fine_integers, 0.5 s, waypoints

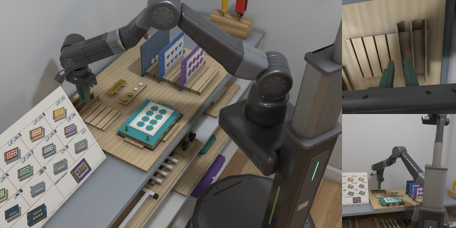R 449 541 883, -4 -1 -100, 89 46 -4, 17. Base. Camera -764 841 1961, 63 -35 -69, -49 -87 -1
44864,54088,88315,-16183,-26536,439,1713,0,0,0

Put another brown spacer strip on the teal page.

45062,54116,84304,-15835,-27132,0,1713,-4,8,2
